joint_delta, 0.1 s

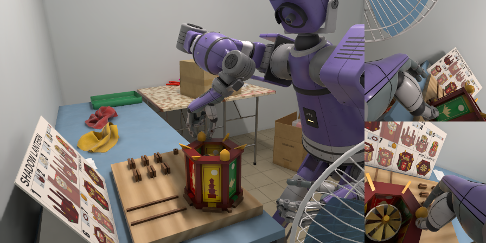R joints 135 18 -103 120 -106 100 -48, 442 -21 194, 0 0 -100, 85 -53 1, 16, tips 16 25 125, 15 67 125, 7 45 70, -10 42 61. L joints -22 13 26 134 100 -28 18, 340 230 113, 56 -82 -7, -81 -57 11, 70, tips 15 -4 124, 21 -89 126, 4 -89 125, -12 -90 122. Torso joints 422. Base. Camera 751 644 486, -33 -89 -32, -93 37 -5

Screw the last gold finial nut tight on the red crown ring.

R500500500500500500500496t486504500i513497500m500500499r500500500 L500500500500500500500499t500500500i500501500m500500500r500500500 B500500500
